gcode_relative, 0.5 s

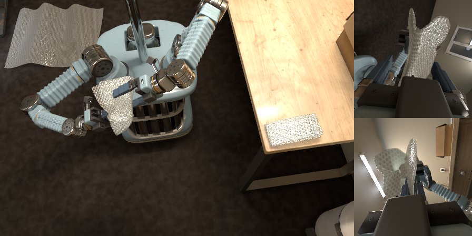R 432 -87 898, 1 86 51, 0 51 -86, 9. L 408 -52 929, 0 -87 -50, 0 -50 87, 94. Camera 950 89 1930, -40 2 -91, 14 99 -4

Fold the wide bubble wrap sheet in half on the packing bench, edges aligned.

T1 G91 G1 X0.0 Y0.1 Z0.0 A0.0 B0.0 C0.0 S5.4
T2 G91 G1 X-7.4 Y15.1 Z9.8 A0.1 B-1.1 C1.0 S93.5
